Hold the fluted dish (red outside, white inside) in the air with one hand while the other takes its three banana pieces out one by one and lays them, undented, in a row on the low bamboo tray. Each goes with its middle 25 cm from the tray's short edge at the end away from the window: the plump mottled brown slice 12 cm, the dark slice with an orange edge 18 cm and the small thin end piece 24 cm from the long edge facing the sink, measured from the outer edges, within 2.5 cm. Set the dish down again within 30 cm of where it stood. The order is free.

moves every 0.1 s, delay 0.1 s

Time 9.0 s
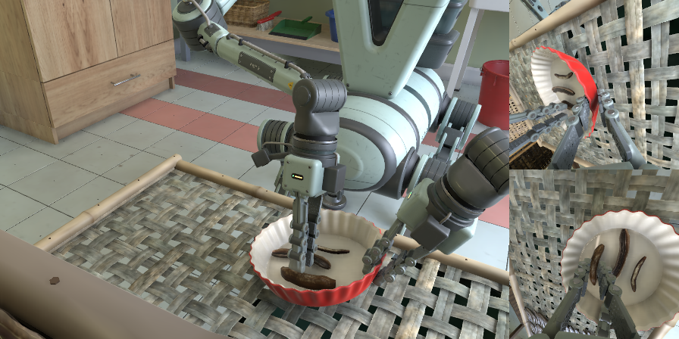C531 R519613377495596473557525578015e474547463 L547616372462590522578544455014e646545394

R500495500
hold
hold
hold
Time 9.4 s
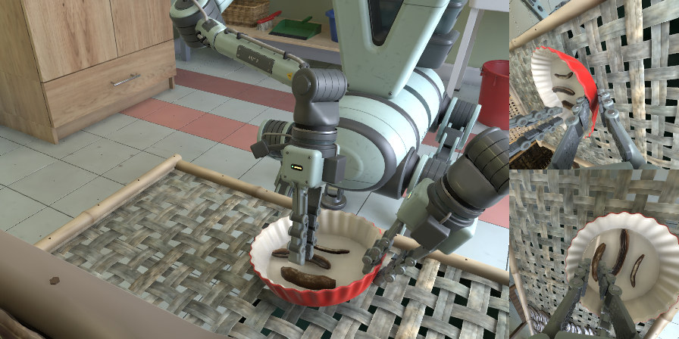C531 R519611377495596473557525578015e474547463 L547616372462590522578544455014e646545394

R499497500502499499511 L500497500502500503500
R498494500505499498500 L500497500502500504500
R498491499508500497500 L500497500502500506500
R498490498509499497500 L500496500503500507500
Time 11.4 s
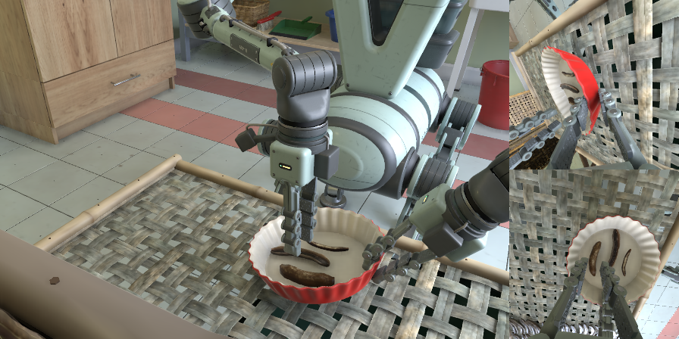C531 R518604376504600497556500583026e479540455 L547615372451582529571557458019e649547397

R499500500499500498500 L500496500501500502500
R498499501498500497500 L500495500
R498499501497501495500 L500494500500500501500
R498500501497501494500 L500493500500500500500
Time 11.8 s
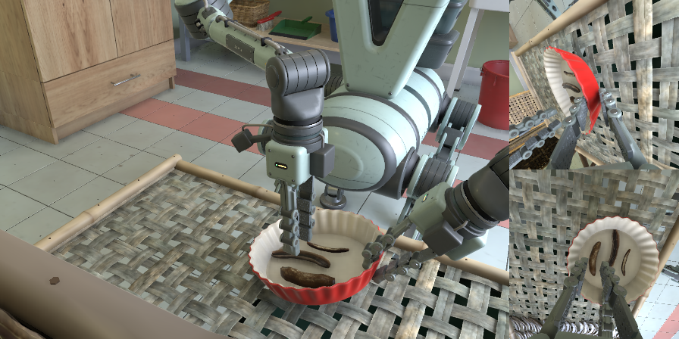C531 R517604376509599494557500582026e477541457 L547614372452583528572555458020e649546396

R498500501497501494500 L500491500
R498500501497501494500 L500490501501500502500
R497499501497501495500 L500490500501500502500
R498499501498501496500 L500491500
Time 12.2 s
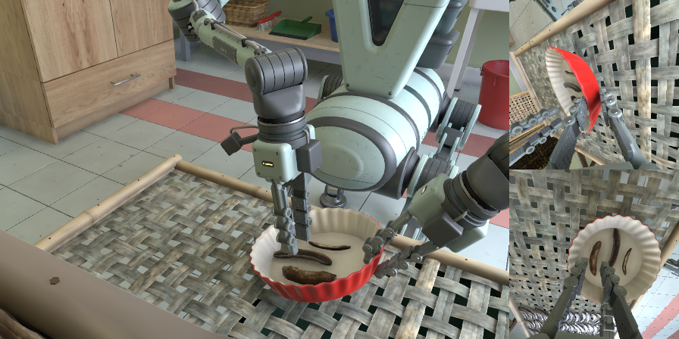C531 R516604376517598490558498582026e473544461 L547611372454584527573554458020e649545396

R499500501499501497500 L500492500501500502500
L500494500
L500495500
R500499500499500500500
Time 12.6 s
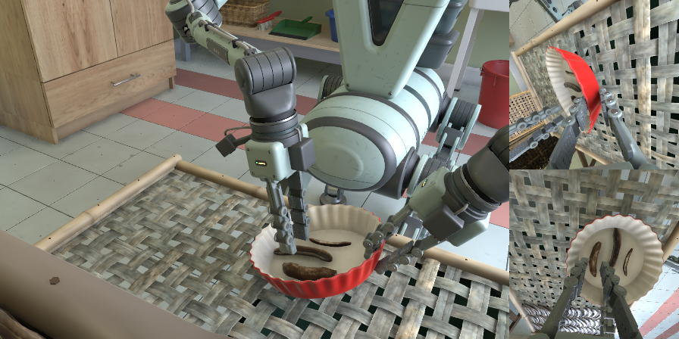C531 R516604376520597489558497581026e472544463 L547610372454585527573553457021e649544395

hold
hold
hold
L499498497
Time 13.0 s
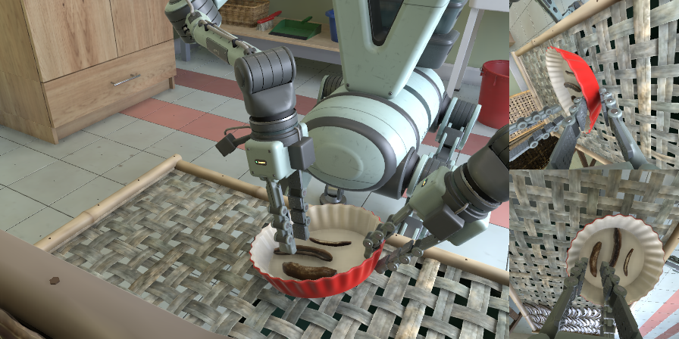C531 R516604376520597488558498581026e472545463 L547610372454585527573553457021e649544395

L496499493
L493500489
L492501488
L494503489
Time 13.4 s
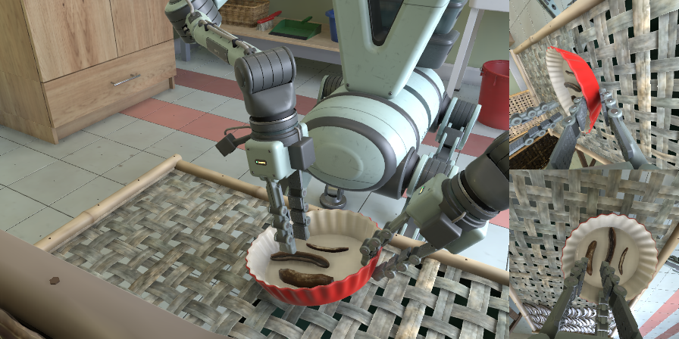C531 R516604376520597488558498581026e472545463 L545611368454585527573553457021e645545394

L496505492
L500508494500500501500
L502511496499500500500
L504514497499500500500
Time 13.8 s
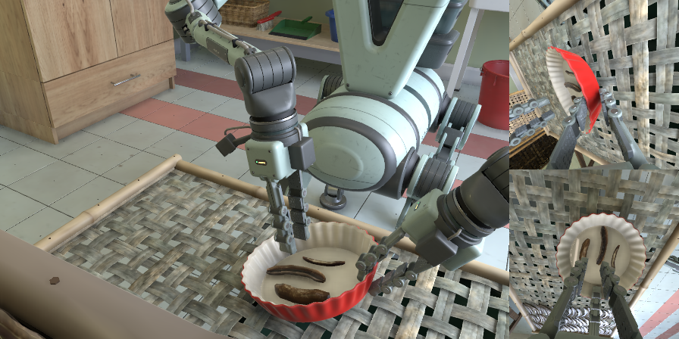C531 R516604376520597488558498581026e472545463 L544615365456586526574552457019e642547394

L505517498499500499500
L504517498499500498500
L503516499499500498500
L502513500499499499500
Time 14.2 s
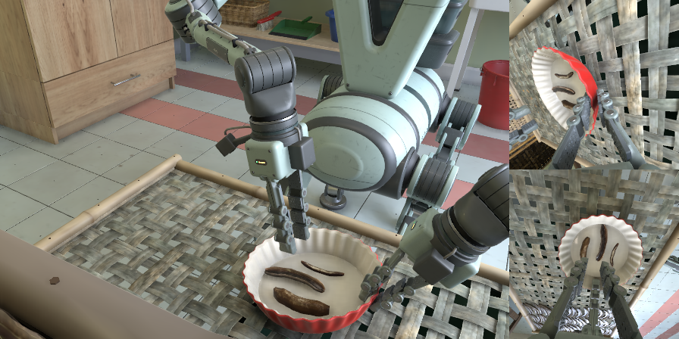C531 R516604376520597488558498581026e472545463 L546624364459588524576547455010e640549394

L502511499499499499500
L501507499
L500504500
L500501500500500501500
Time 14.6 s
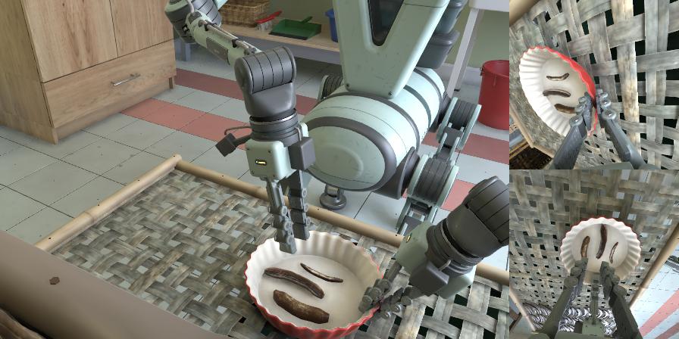C531 R516604377520597488558498581026e472545463 L546627364461589523577545455007e639550395

hold
hold
hold
L500503500500500499512
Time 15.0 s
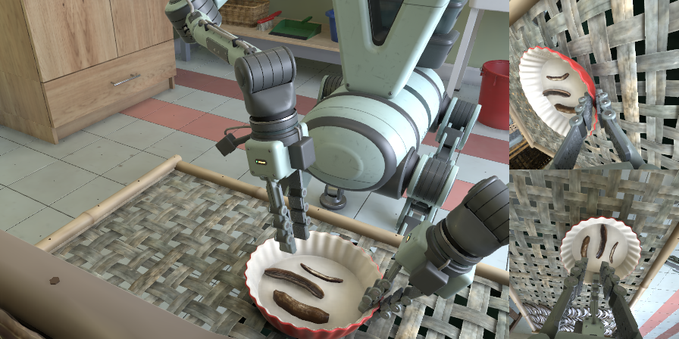C531 R516604377520597488558498581026e472545463 L546627364461589522577545455007e639550395

Le498497498
L500503500500500500500
hold
L500503501
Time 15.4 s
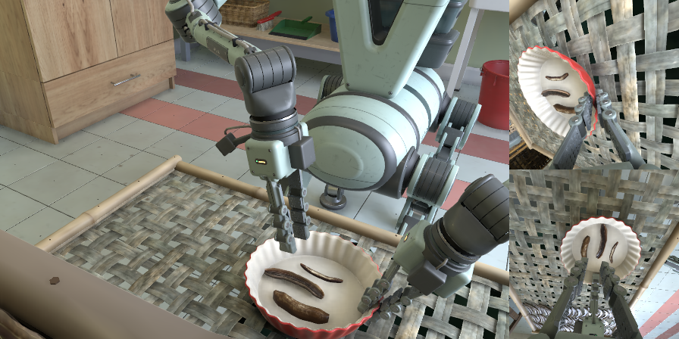C531 R516604376520597488558498581026e472545463 L546628363463590522578543455017e638549394

hold
R500500499 L500499500498499501500
R500500498501500501500 L500499501494497503500
R501501496502500503500 L500499501490495506500
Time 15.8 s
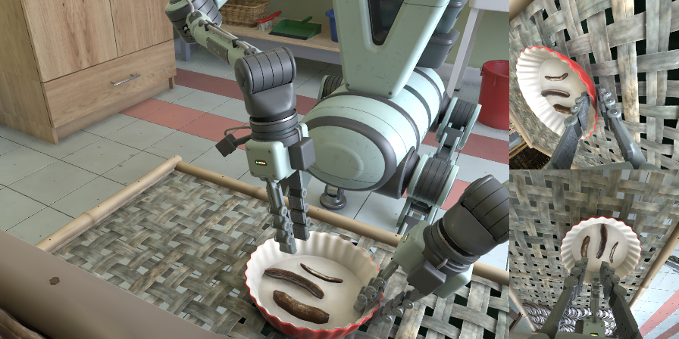C531 R516604376519597489558498581026e472544462 L546628364460590517578543454019e641549395

R500501493503500505500 L501499501487493508500
R501501491503500505500 L501499500486492508500
R500502491503501506500 L500499500486492508500
R500502490503501507500 L499500500486492509500
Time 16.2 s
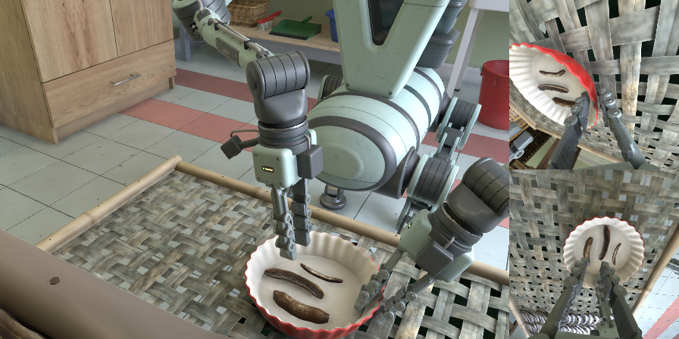C531 R516605373512599493559499581026e478542456 L546628364449586494578543454019e652549400

R501502489504500507500 L499500500486492509500
R501502490504500506500 L499501499486492509500
R500501492502500505500 L498501498485492509500
R500501495501500504500 L498501499485492508500
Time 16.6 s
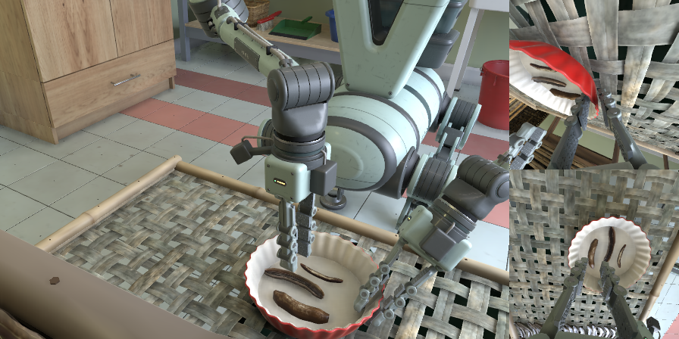C531 R516605368503600499559499581026e486538449 L545628364440574469577544454019e658555409

R500500496501500503500 L497501498486492508500
L497502497488493507500
R501500499 L498502497490494505500
L499502498493496504500
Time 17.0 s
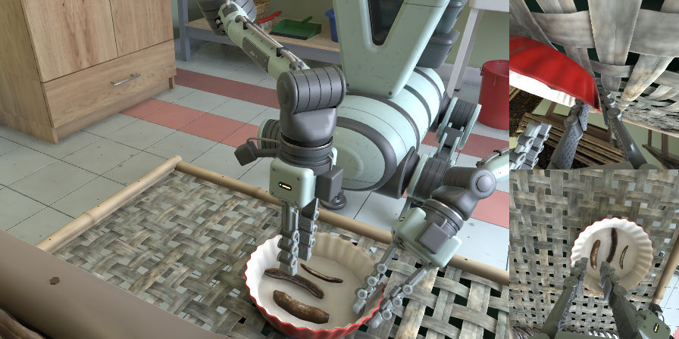C531 R516605367500600500559500581026e488537448 L544628363437560451577544455019e659568423

L499502499496498502500
hold
L499501499499499500500
hold
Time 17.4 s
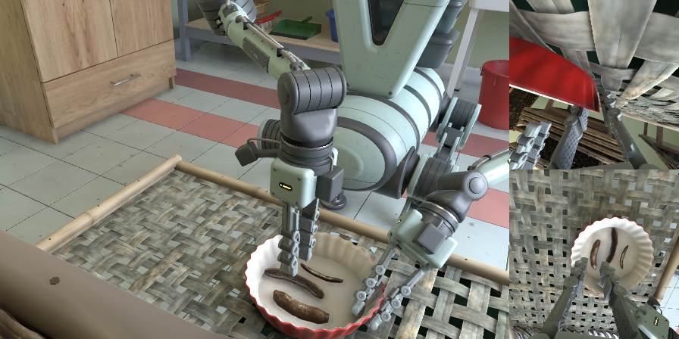C531 R516606367500600500559500581026e488537448 L544629362437557447578544454019e657571427

hold
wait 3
L501501500
hold
hold
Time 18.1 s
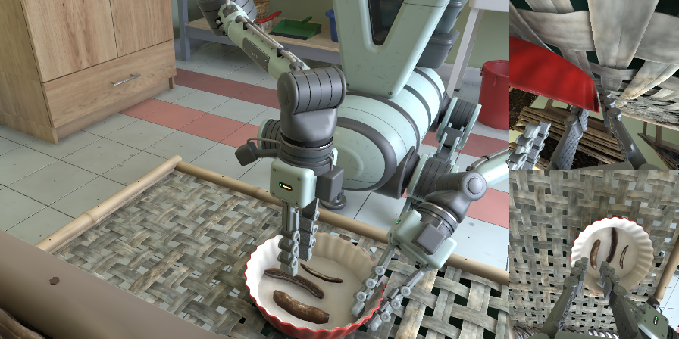C531 R516606367500600500559500581026e488537448 L544629362437556447578544455019e657571428

hold
L500501500500500500481
hold
hold
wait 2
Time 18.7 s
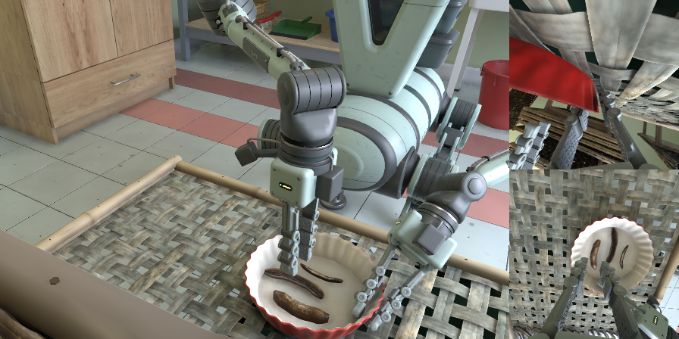C531 R516605367500600500559500581026e488537448 L544629362437556447578544455015e657571428

hold
hold
hold
L500499499502500502500
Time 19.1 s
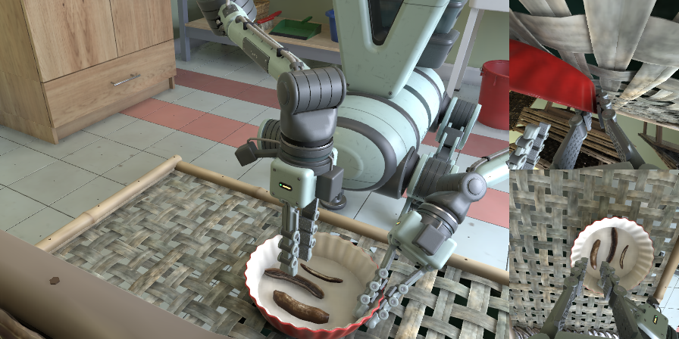C531 R516606367500600500559500581026e488537448 L544629362437556447578543454008e657571428

L500497499505499505500
L500496499508498508500
L499493500509497510500
L499491500510497512500
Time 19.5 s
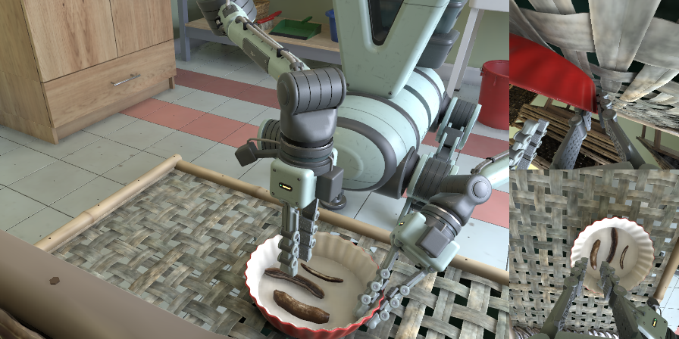C531 R516606367500600500559500581026e488537448 L544629362434556450575552459010e659569427

L499490500510498512500
L500489500508498510500
L499486500506499508500
L500484500504499506500
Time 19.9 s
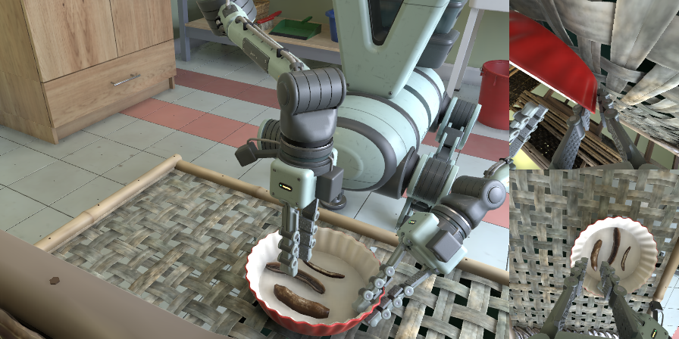C531 R516606367500600500559500581026e488537448 L544625362429553454569566469013e661566425

L500485500
L500487501502500503500
L500488501
L500489500501500504500
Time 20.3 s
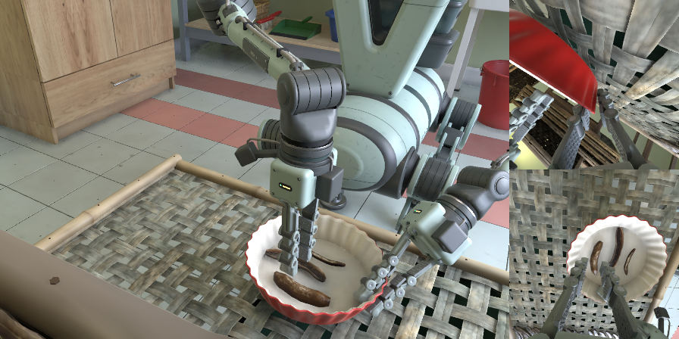C531 R516606367500600500559500581026e488537448 L544620362428552455567568470013e663564423

L499492500
L500495501502500503500e502496496
L500496501e502496495
Le501498498
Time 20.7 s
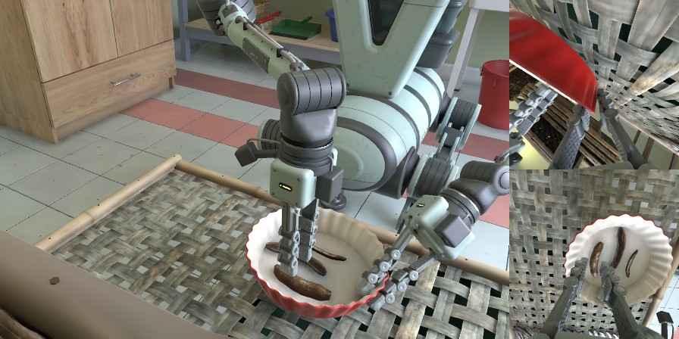C531 R516606367500600500559500581026e488537448 L544618362427552455567569471013e664564423

hold
L500498501502500503500
hold
L501498500
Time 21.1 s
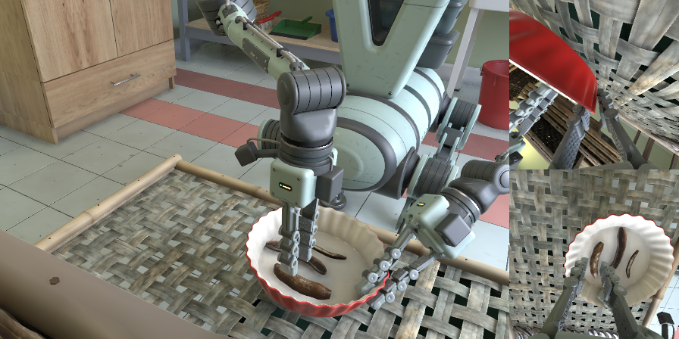C531 R516606367500600500559500581026e488537448 L544618362427552455566569471013e664564423

R500501501499500502500
R502504503494500508500e494502503 L500498500501500503500
R504506504491500512500e491503507
R505507505490499513500e493504506
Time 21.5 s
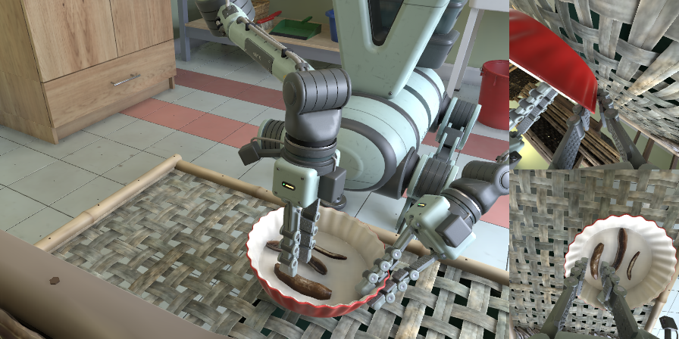C531 R517607368492599494559510580026e486538449 L544618362427551455566569471013e664564423

R504507504491499511500 L500497501
R502505503495500506500
R501502501499500502500
R500501500
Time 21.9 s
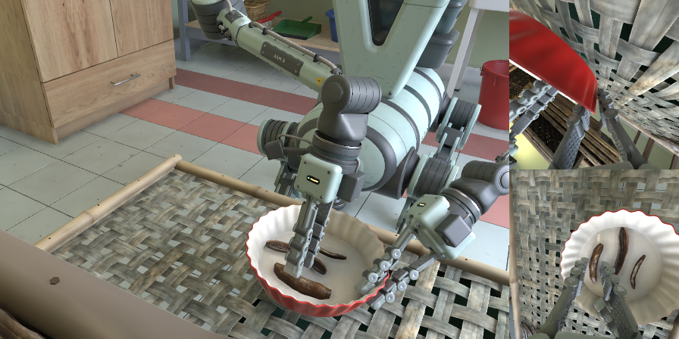C531 R518610369479596484556526579026e485540450 L544618362427551455566569471013e664564423

R500500500500500500500
hold
hold
R499504500
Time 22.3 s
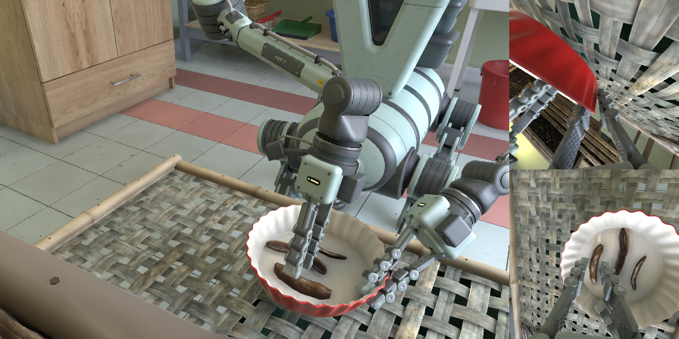C531 R518610369479596484556526579026e485540450 L544618362427551455566569471013e664564423

R498509499
R498510498
R499508498
R499506499
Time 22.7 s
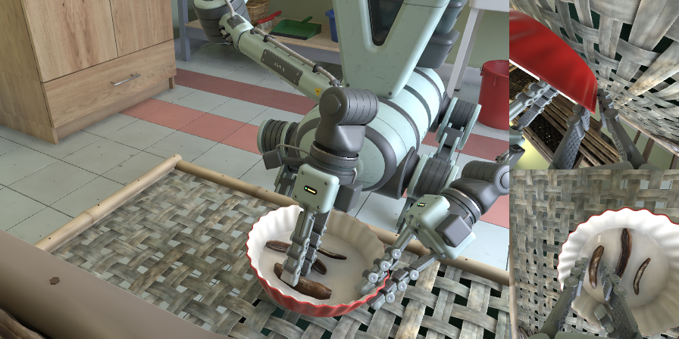C531 R517614369479596484556525579026e487541451 L544618362427551455566569471013e664564423

R499504500
hold
hold
hold
R500500500500500500489
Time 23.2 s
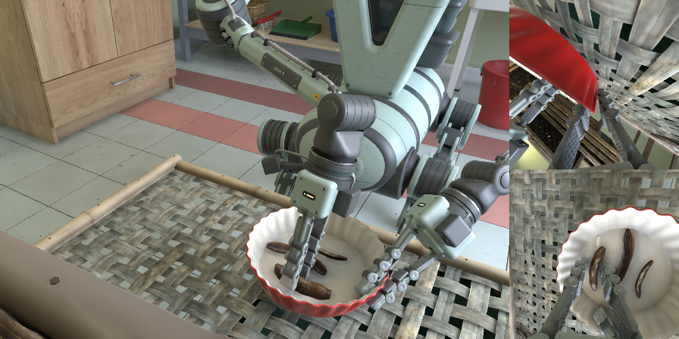C531 R517615369479596484556525579026e487542451 L544618362427551455566569471014e664564423

hold
hold
hold
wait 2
R500499500
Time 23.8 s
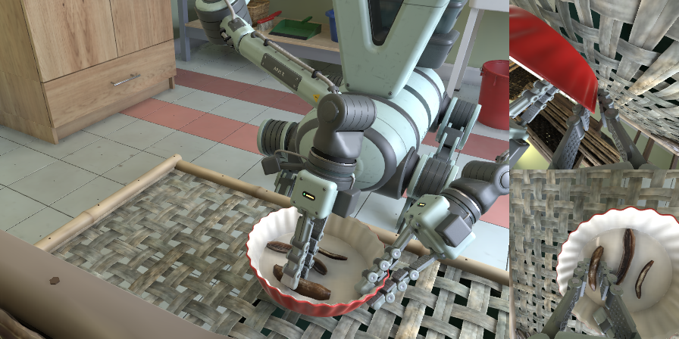C531 R517615369479596484556525579018e487542451 L544618362427551455566569471014e664564423

R500496499
R500492499
R501488499
R501486500
